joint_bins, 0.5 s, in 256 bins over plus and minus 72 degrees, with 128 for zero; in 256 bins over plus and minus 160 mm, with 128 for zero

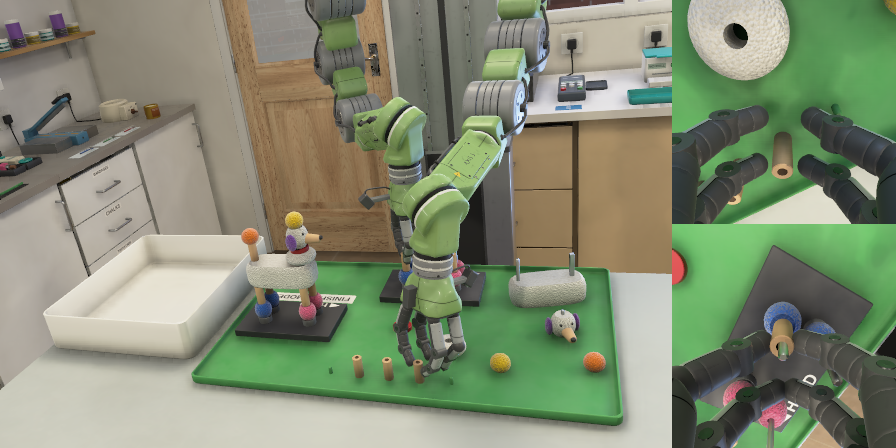R joints -31 -21 59 69 128 137 -50, 402 -7 96, -1 0 -100, -87 -49 1, 10, tips 19 -14 146, 18 12 146, -18 6 145, -18 -6 145. L joints -11 35 17 34 32 -91 -92, 656 60 37, 13 -11 -98, 64 77 0, 20, tips 18 18 146, 18 -18 146, -18 -19 146, -18 18 146. Torso joints 835. Base. Camera 1462 265 647, -85 -34 -40, -31 94 -15

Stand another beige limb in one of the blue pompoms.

128 128 128 128 128 128 128 39 128 122 129 128 137 129 128 137 130 128 119 130 128 128 128 128 128 128 128 12 128 124 128 128 132 128 128 130 128 128 126 128 128 128 128 128
